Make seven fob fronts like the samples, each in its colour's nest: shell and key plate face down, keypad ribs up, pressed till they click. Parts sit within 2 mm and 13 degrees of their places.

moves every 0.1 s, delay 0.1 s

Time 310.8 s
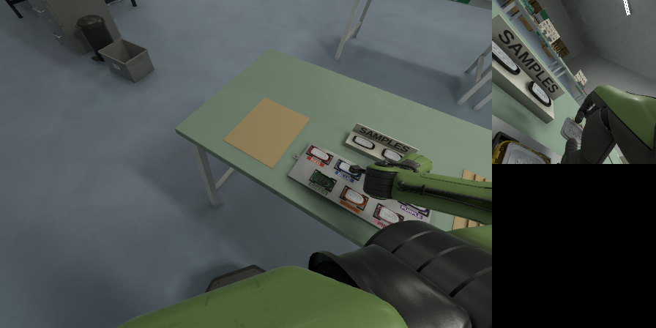C557 R618639325555583499567457561017t517524607i518567608m506545565r490542558e620572265

R450503495497494514500
R450504499497493515500
R450505503498492516500
R450507507499492516500
R450508509499492516500t498502499i501494497
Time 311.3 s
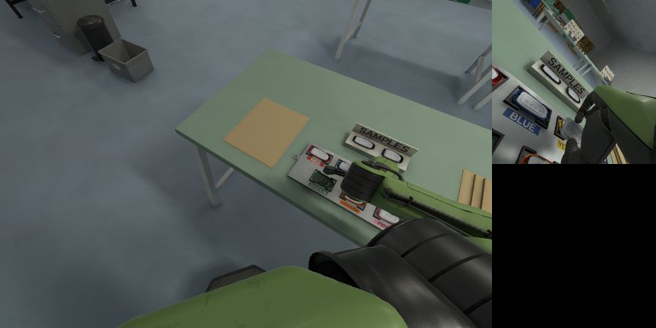C557 R590640323532595499567477570017t517524607i518567608m506545565r490542558e613591257

R451508510499492515500
R456508510499493513500
R463507509499494510500
R472507507498495508500
R481507505499497505500
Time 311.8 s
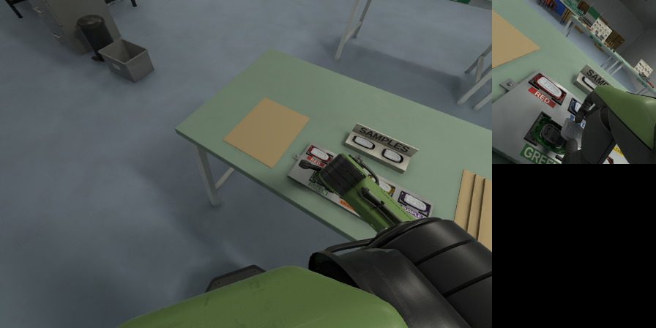C557 R565644329508600500561495579017t516524607i518567608m506545565r490542558e595615255

R490504502500498503500
hold
R499500500
hold
R500501500500501500500
R500502499501502501500
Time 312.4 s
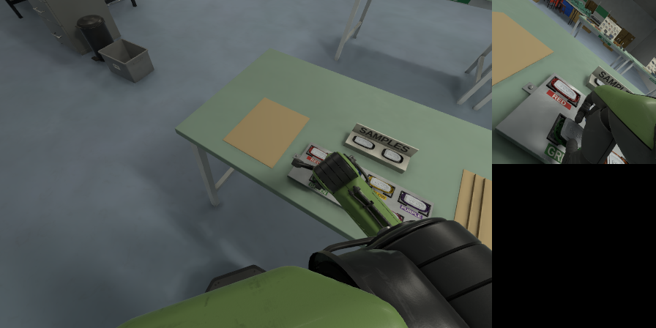C557 R560646330503600499558499581017t516524607i518567608m506545565r490542558e590619255

R501503499501503502500
R501503500
R501502500501501501500
R500501500
hold
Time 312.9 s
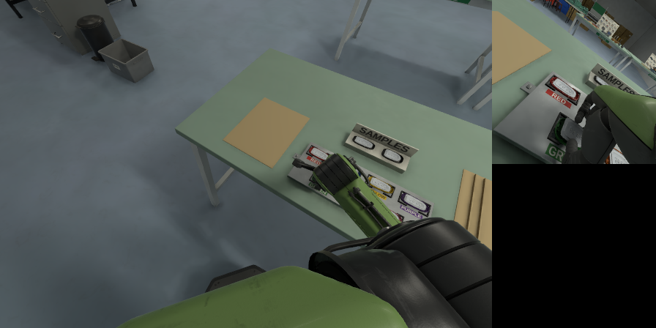C557 R560648330501600501561499579017t516524607i518567608m506545565r490542558e590619254

hold
Rt500501499i501497499
Rt500500499i500499500
Rt500498500i500502500
Rt499497500i499503500
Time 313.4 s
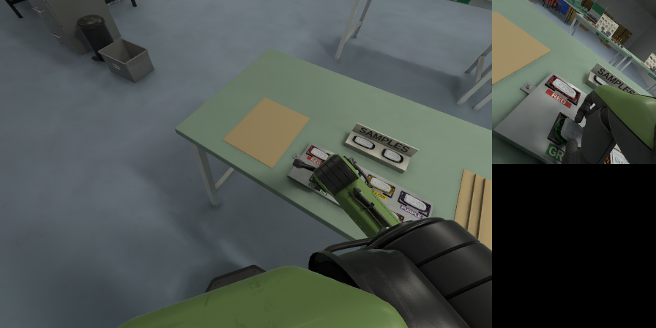C557 R560648330500600501561499579018t516524607i518567608m506545565r490542558e590618254

Rt499495501i499505500
Rt500495500i499507500m500499504r500499503
Rt500497499m500499506r500499505
Rm500499507r500499506
Rt500500499m500500505r500499505
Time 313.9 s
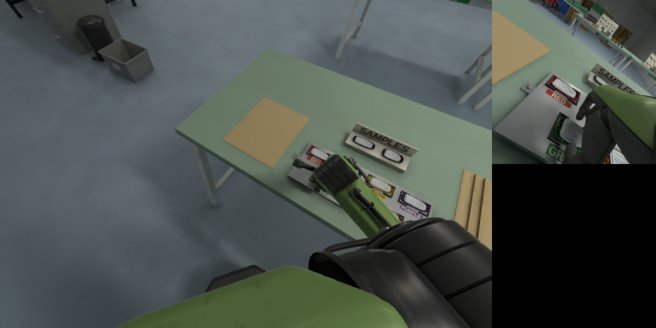C557 R560648330500600501561499579027t516518607i517575608m506544569r490541561e590618254

Rm500500504
R500498500r500499502
R500496500
R500495500r500500501
R500497500500500500500
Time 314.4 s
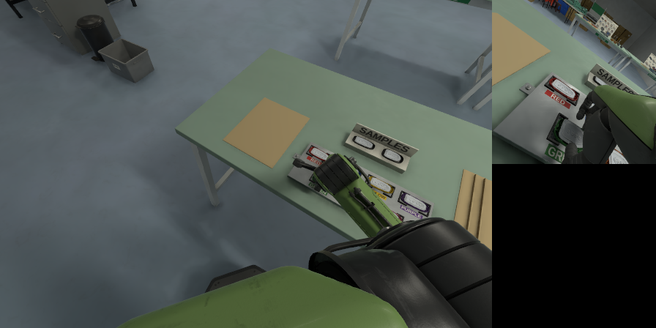C557 R560647330501600501561499579027t516518606i517575608m506544574r490540566e591618254

hold
R500499500500500500500
hold
Rt501508500i501491500
Rt502511500i501488500
Ri501488500
Rt501507500i501494500
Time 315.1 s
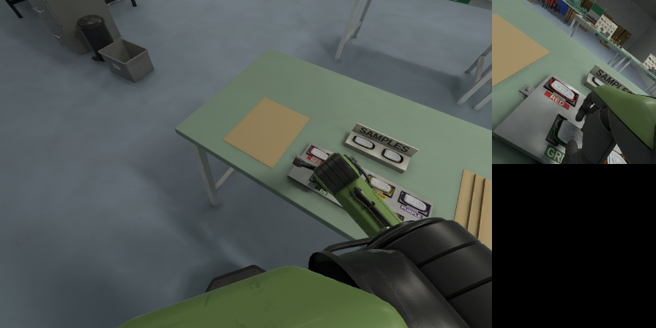C557 R560646330501600501561498579018t517524606i517569608m506544574r490540566e591618254

Ri500496500
Ri500499499
Rt499496499i500495498m500500499r500500499
Rt500499500i500499500m500500501r500499500
Ri500499500m500500501r500499500
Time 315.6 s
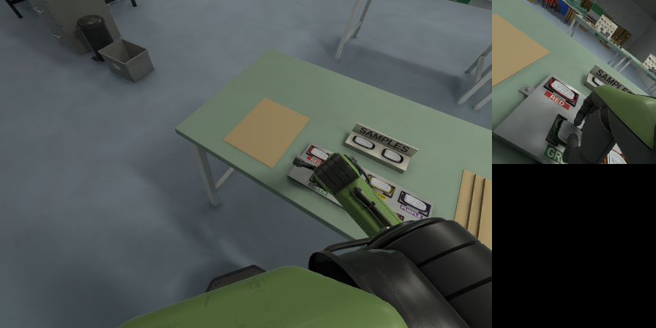C557 R560646330501600501561498579008t517530606i518562607m506544574r490540566e591618254

Rt500504499i500499499m500500499r500500499
Rt500503500i500501500m499500500r500501500
Rt500502499i500498499m500500499r500501499
R501502499499500500500t500502501i500501501m500500501r500500501
R502504498498501499500t500501500i500499500
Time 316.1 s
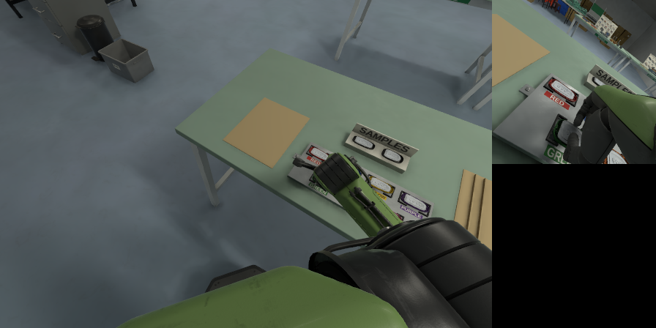C557 R560646330501600501561498579005t517532606i518560607m506543574r490540565e591618254

R502505497497501499500i500501501
R501505499499500500500
R500506500
R501507500501500501500
R501507500t500500501
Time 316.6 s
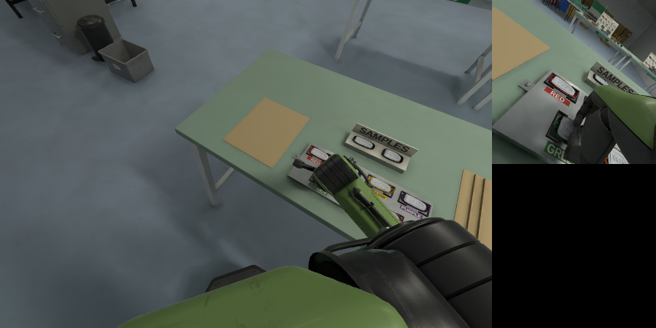C557 R561648329501600499561500579004t517533606i518560607m506543574r490540566e590619254

R501506500
R501503500i499501502
R501498500498500498500
R501493500t501499502
R500488500498501497500
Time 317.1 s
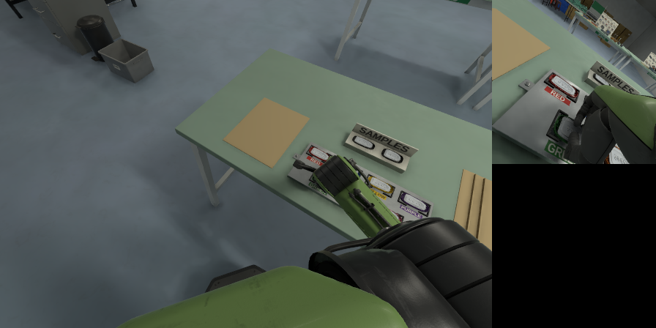C557 R561648329502600499562500579004t517533606i518561608m506543574r490540566e591618254

R500489500t501500500
R499494500499500499500t500500499i500500499
hold
hold
hold
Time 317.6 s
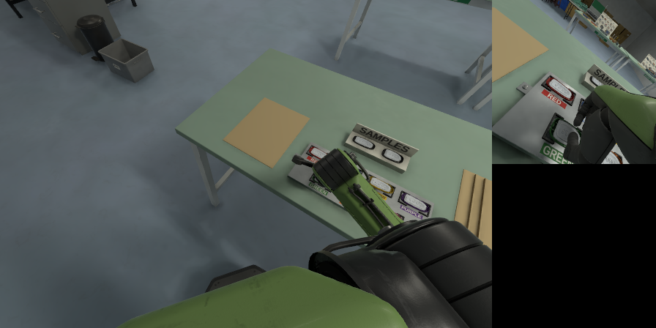C557 R561644329504600497562500578005t518533606i518561608m506543574r490540566e589619256

R504493507501500498500t499491500i499508500
R508485515502501496500t498484501i498517500
R513478521503502494500t497482508i497524512
R516473525504502493500t498482515i498520517
R519467528505502492500t500485516
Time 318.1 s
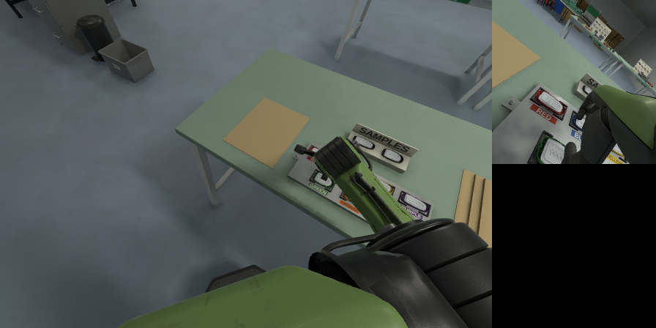C557 R565637336510599500563493577031t516517611i515581615m506543574r490540566e590617262

R520465528506503492500t502488510
R519468525505503493500t501494504i500502502
R517472520504503494500
R513478515503502496500t499500500
R509484510503501497500
